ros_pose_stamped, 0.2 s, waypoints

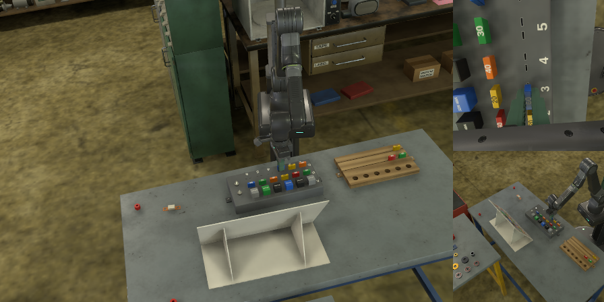R 509 -47 77, 0 0 -100, -97 -24 0, 8. Base. Camera 1976 -102 1406, -76 -8 -64, -2 100 -9
pose: {position: {x: 0.5092, y: -0.0473, z: 0.0768}, orientation: {x: 0.787, y: -0.616, z: 0.000, w: 0.000}}
gripper: {position: 0.0078}
base: {forward: 0.0000, left: 0.0000, turn_left: 0.000}

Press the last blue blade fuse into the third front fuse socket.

pose: {position: {x: 0.5092, y: -0.0478, z: 0.0740}, orientation: {x: 0.787, y: -0.616, z: 0.000, w: 0.001}}
gripper: {position: 0.0000}
base: {forward: -0.0002, left: -0.0001, turn_left: 0.000}
